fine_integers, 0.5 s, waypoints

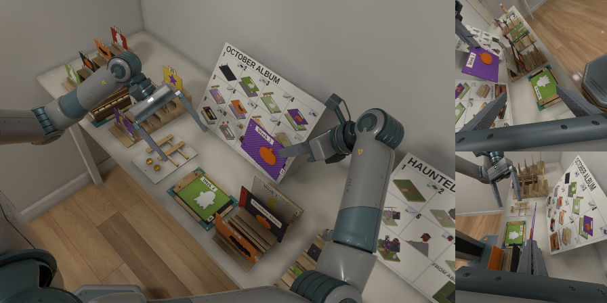R 680 -175 259, -10 64 -76, 97 -11 -21, 1. L 554 82 178, 13 -71 -69, -90 20 -38, 128. Base. Camera 171 -423 922, 47 41 -78, 70 -71 5
67954,-17466,25902,-19240,-15935,-4723,141,55440,8167,17842,14800,-21708,10311,12800,0,0,0

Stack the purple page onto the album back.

61911,-11478,25928,-19709,-11428,-2641,41,56406,8517,27024,10693,-23573,13888,12800,6,-9,0
